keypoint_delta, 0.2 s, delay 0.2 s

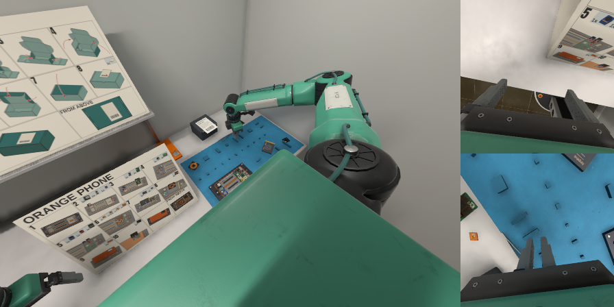R 32 628 592, 10 99 3, 35 -1 -93, 14. L -456 534 -63, 0 100 0, 73 0 68, 110. Base. Head -42 53. Camera 688, 0 80 60, 100 0 0

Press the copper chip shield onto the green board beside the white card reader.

R488501609489501495479501492 L500500500
